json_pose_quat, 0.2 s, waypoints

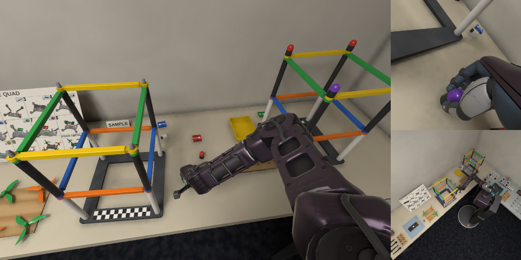R 470 -143 790, 0 0 -100, 100 1 0, 14, tips 13 24 104, 20 50 105, 6 53 105, -8 34 53, -17 33 48. Base. Head -23 47. Camera 125 -33 1479, 63 -26 -73, -39 -92 0
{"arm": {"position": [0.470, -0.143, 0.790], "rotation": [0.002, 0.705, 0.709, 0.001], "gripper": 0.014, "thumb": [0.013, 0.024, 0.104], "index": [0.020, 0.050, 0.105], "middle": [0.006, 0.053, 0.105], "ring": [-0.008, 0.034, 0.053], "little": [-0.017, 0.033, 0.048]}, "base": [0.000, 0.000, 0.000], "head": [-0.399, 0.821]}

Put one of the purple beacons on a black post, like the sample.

{"arm": {"position": [0.471, -0.143, 0.821], "gripper": 0.000, "thumb": [0.014, 0.037, 0.101], "index": [0.019, 0.044, 0.103], "middle": [0.005, 0.045, 0.102], "ring": [-0.008, 0.034, 0.051], "little": [-0.017, 0.033, 0.047]}, "head": [-0.399, 0.823]}
